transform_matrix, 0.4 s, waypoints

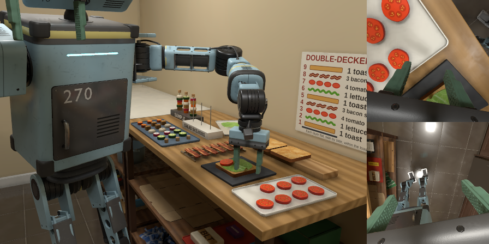R 359 -240 467, 0 0 -100, 0 -100 0, 110. L 489 273 73, -1 0 -100, -96 -27 0, 56. Base. Camera 965 -525 457, -66 71 -25, 73 68 0
right matrix: 1.000 0.001 0.003 0.359 0.001 -1.000 -0.001 -0.240 0.003 0.001 -1.000 0.467; gripper: 0.110
left matrix: 0.270 -0.963 -0.005 0.489 -0.963 -0.270 0.001 0.273 -0.002 0.005 -1.000 0.073; gripper: 0.056
base: 0.000 0.000 0.000

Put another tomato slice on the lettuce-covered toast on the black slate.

right matrix: 1.000 0.001 0.003 0.359 0.001 -1.000 0.000 -0.240 0.003 0.000 -1.000 0.467
left matrix: 0.159 -0.987 -0.003 0.570 -0.987 -0.159 0.003 0.224 -0.004 0.002 -1.000 0.060
